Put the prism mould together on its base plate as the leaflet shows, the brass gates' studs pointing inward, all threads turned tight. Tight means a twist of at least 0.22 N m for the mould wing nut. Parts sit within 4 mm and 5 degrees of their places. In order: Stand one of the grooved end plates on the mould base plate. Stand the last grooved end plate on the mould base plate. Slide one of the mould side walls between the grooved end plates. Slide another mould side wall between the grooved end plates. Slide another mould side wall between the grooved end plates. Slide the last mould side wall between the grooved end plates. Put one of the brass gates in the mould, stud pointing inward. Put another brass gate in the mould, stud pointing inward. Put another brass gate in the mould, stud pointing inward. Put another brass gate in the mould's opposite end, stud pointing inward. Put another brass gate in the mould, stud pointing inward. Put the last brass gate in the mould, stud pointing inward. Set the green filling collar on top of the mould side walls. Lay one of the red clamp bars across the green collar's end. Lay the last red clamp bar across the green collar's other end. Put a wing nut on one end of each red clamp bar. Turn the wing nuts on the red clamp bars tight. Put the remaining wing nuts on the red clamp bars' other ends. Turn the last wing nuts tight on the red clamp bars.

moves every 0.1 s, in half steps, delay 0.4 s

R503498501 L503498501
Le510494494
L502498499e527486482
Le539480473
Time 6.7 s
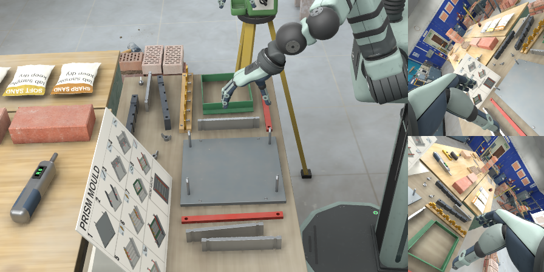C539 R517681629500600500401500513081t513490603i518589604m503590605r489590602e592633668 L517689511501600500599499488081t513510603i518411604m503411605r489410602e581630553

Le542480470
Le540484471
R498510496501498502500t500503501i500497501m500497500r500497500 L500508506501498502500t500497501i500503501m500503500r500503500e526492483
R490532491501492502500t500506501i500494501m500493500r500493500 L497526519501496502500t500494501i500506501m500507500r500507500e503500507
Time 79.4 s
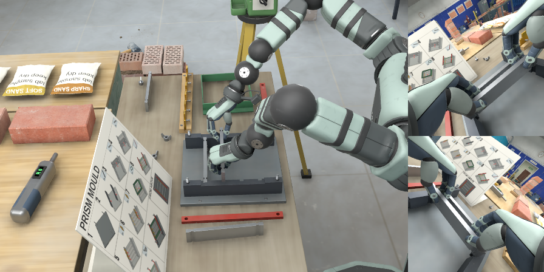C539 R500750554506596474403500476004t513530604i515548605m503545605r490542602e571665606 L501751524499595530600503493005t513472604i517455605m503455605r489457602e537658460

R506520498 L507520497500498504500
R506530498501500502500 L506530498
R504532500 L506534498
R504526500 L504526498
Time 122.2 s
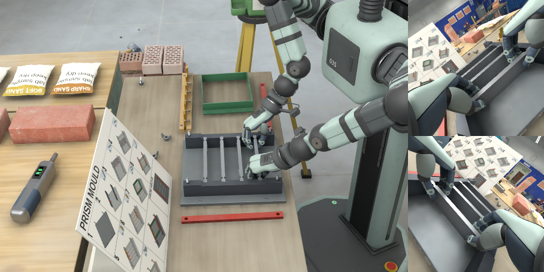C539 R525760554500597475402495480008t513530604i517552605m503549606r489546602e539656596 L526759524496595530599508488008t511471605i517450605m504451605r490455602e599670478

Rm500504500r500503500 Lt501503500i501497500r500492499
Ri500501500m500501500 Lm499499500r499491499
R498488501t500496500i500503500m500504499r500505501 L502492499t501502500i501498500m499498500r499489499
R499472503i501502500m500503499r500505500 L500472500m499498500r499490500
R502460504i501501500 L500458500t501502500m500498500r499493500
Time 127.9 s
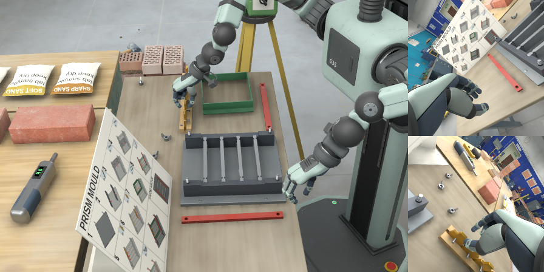C539 R472748595500600501400500501011t513523604i513555605m505536563r492534555e524652635 L546733478500600500598500519022t513478605i517443605m503444605r489443602e635658480

R502518504 L502498504
hold
hold
Rt500501500
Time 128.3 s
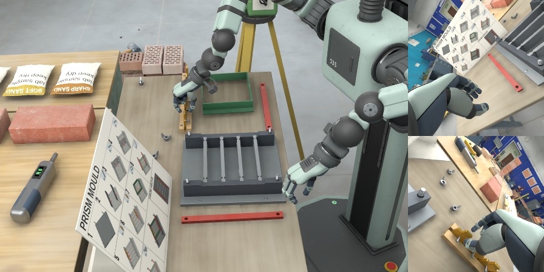C539 R472754595501600503400501502011t513523604i513555605m505536563r492534555e522655632 L546733478500600500598500519022t513478605i517443605m503444605r489443602e634658480

Rt500504500i500497500
hold
R501500502i500496500
Rt500503500i500496500
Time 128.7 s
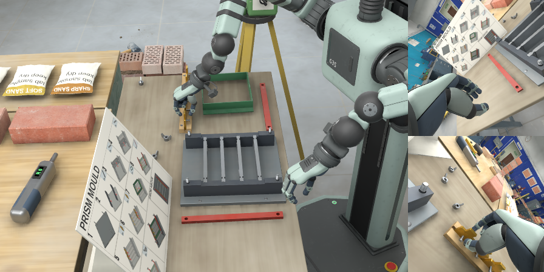C539 R472756595500600502400500502011t513523604i513555605m505536563r492534555e521657632 L546733478500600500598500519022t513478605i517443605m503444605r489443602e635658480

Rt500503500i500496500
Rt500503500i501496500
Rt500503500i501496500
Rt500503500i501496500
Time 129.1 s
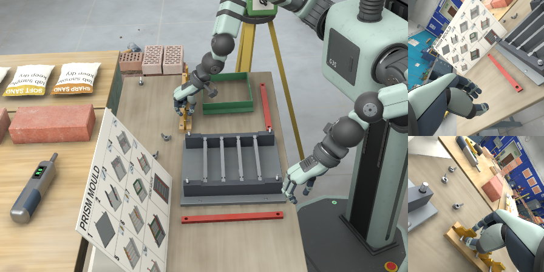C539 R472756595500600502400500502006t513526604i513552605m505536563r492534555e521657632 L545733478500600500598500519022t513478605i517443605m503444605r489443602e634658480

Rt500503500i500496500
Rt499500500i500499500
Rt500504499i500495498m500500499
Rt501508497i502491496m500500497r500500498
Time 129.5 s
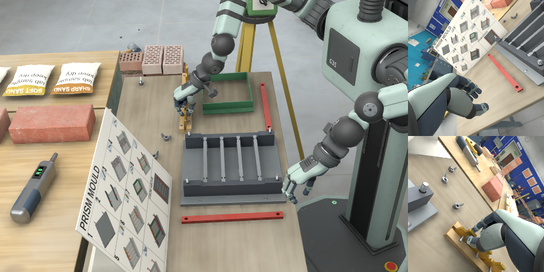C539 R472756595500600502400500502000t513530604i514548605m505536563r492534555e521657632 L546733478500600500598500519022t513478605i517443605m503444605r489443602e634658480

Rt501511496i502490496
Rm500500497r500500497
Ri501490496m500500497
Rr500500498
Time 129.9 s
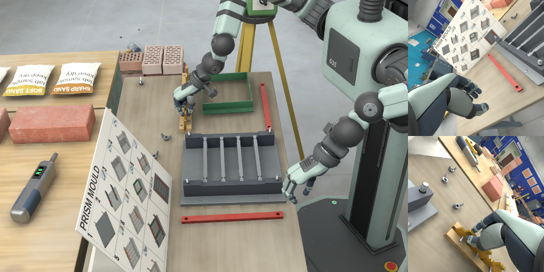C539 R472756595500600502400500502000t513530604i514547606m505536563r492534555e521657632 L546733478500600500598500519022t513478605i517443605m503444605r489443602e634658480

Rm500500497r500500498
hold
Rm500500497r500500498
hold
Rm500500498r500501498
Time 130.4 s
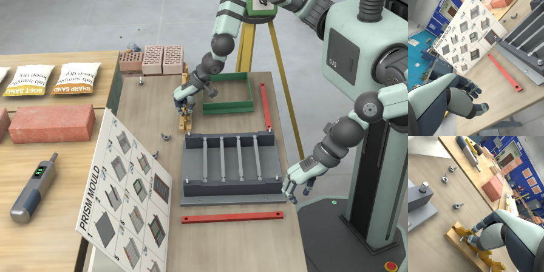C539 R472756595500600502400500502000t513531604i514545605m505537558r492534552e521657632 L545733478500600500598500519022t513478605i517443605m503444605r489443602e634658480

R502498504
hold
Rm500501499r500501499
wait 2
R501482502
R501460502
R502430504
R504410500500498500500
